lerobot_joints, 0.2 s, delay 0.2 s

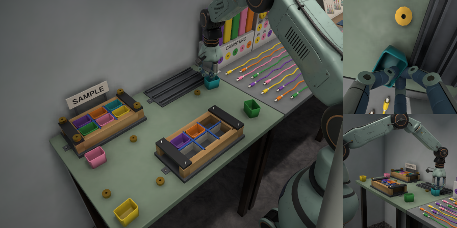R joints 18 49 71 4 51 -4, 566 -197 823, 0 0 -100, 96 -28 0, 0, tips 0 -9 147, 6 5 146, -6 5 146. Torso joints 251. Base. Camera -93 534 1496, 59 -46 -67, -65 -76 -5
{"j1.pos": 18.4, "j2.pos": 49.3, "j3.pos": 70.9, "j4.pos": 3.8, "j5.pos": 51.4, "j6.pos": -4.5, "grip.pos": 0, "thumb_x.pos": 0.0, "thumb_y.pos": -9.1, "thumb_z.pos": 146.7, "index_x.pos": 6.1, "index_y.pos": 4.9, "index_z.pos": 146.3, "middle_x.pos": -5.5, "middle_y.pos": 4.6, "middle_z.pos": 146.2, "t1.pos": 250.6, "forward.pos": 0.0, "left.pos": 0.0, "turn_left.pos": 0.0}

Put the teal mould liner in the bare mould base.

{"j1.pos": 18.3, "j2.pos": 45.6, "j3.pos": 72.3, "j4.pos": 3.7, "j5.pos": 53.6, "j6.pos": -4.2, "grip.pos": 1, "thumb_x.pos": 0.0, "thumb_y.pos": 4.8, "thumb_z.pos": 138.8, "index_x.pos": -8.7, "index_y.pos": -6.1, "index_z.pos": 135.3, "middle_x.pos": 8.3, "middle_y.pos": -5.2, "middle_z.pos": 135.9, "t1.pos": 250.7, "forward.pos": 0.0, "left.pos": 0.0, "turn_left.pos": 0.0}
